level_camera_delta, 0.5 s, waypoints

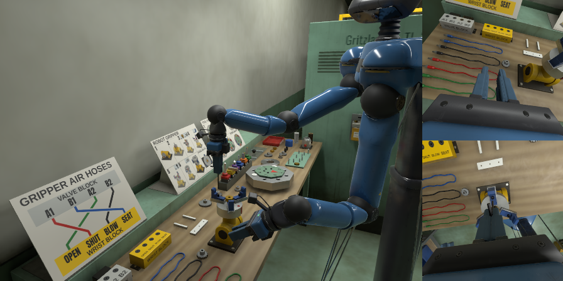R 16 440 1050, 0 100 0, 46 0 89, 4. L 62 543 774, -74 57 35, 43 0 90, 20. Base. Camera 1542, -1 29 96, 100 3 0

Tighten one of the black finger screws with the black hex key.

R499529501500500500496 L500500500 B500500500
